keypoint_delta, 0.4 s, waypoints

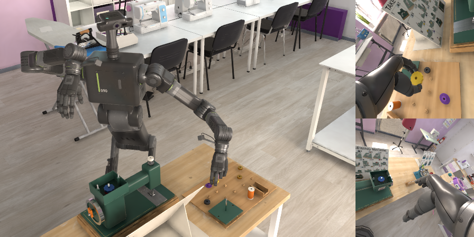R -419 744 1295, 0 100 0, -17 0 -99, 96, tips 15 -12 123, 21 106 124, 4 106 125, -13 107 122, -28 104 102. L 163 1160 1338, -4 100 3, 18 -3 98, 37, tips 15 -20 124, 23 -72 125, 6 -72 125, -10 -43 56, -22 -42 51. Base. Camera 1280, 0 52 85, 100 1 0

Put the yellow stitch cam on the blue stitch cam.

R500500499500500501500501501t500500500 L378429441491499490495499519t501485497i499507498m501508498r500500500l500500500 B500500500
